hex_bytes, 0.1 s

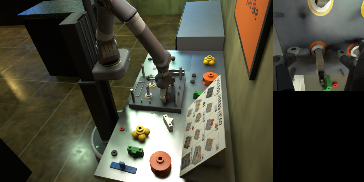R 67 816 922, 2 100 6, 27 -7 96, 39, tips 0 -33 158, 30 107 170, 0 29 160, -30 107 170. Base. Camera 863, -9 63 77, 99 14 0

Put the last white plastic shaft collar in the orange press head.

801809775800800800B468008008008008217E28008008008008217E2800800800
